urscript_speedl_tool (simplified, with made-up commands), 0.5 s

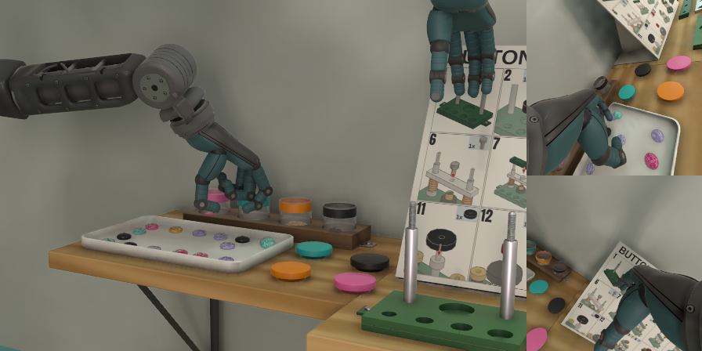R 228 61 958, 0 100 0, 49 0 87, 96, tips 15 -12 123, 21 106 124, 4 106 125, -13 107 122. L -48 255 1117, -7 100 -2, -92 -8 -39, 20, tips 17 -22 106, 17 -71 108, 6 -43 74, -10 -40 66. Camera 312, 0 17 98, 100 0 0

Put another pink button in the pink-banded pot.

right: speedl(in_tool([0.000, 0.000, 0.000, 0.00, 0.00, 0.00]), a=5)
right: rq_move(0)
right: set_thumb([0.000, 0.000, 0.000])
right: set_index([0.000, 0.000, 0.000])
right: set_middle([0.000, 0.000, 0.000])
right: set_ring([0.000, 0.000, 0.000])
left: speedl(in_tool([0.039, 0.082, 0.071, -0.10, 0.03, -0.06]), a=5)
left: rq_move(202)
left: set_thumb([0.000, 0.000, 0.000])
left: set_index([0.000, 0.000, 0.000])
left: set_middle([0.000, 0.000, 0.000])
left: set_ring([0.000, 0.000, 0.000])
